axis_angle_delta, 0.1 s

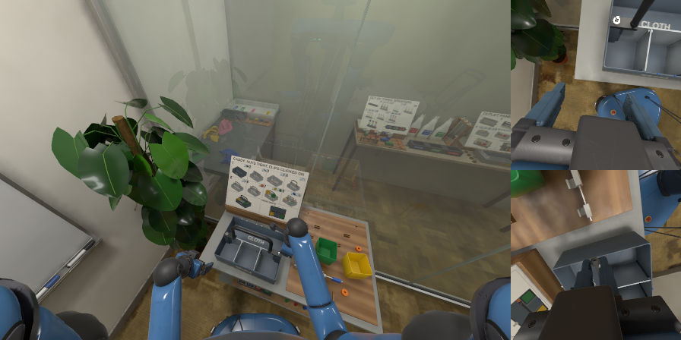R 393 -139 202, 1 3 -100, -89 45 1, 15. L 346 229 238, 42 -9 -90, -39 -92 -9, 94. Base. Camera 112 0 994, 71 0 -71, 0 -100 0

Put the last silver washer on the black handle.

right position: 1.1 2.6 0.2; rotation: 0.00 0.00 -1.00 9.0; gripper: 1.2
left position: 0.0 0.0 0.0
base: 0.0 0.0 0.0
